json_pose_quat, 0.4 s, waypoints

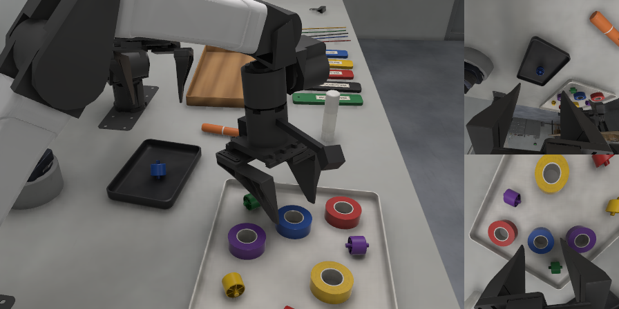R 422 -25 45, 12 -10 -99, -68 -73 -1, 67. L 186 119 124, 10 -42 -90, 98 18 2, 75. Camera 418 -519 464, -14 81 -56, 99 16 0
{"right": {"position": [0.422, -0.025, 0.045], "rotation": [0.026, 0.928, -0.364, 0.075], "gripper": 0.067}, "left": {"position": [0.186, 0.119, 0.124], "rotation": [0.178, 0.624, 0.749, -0.133], "gripper": 0.075}}

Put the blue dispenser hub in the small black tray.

{"right": {"position": [0.406, -0.034, 0.095], "rotation": [-0.010, 0.925, -0.367, 0.095], "gripper": 0.075}}
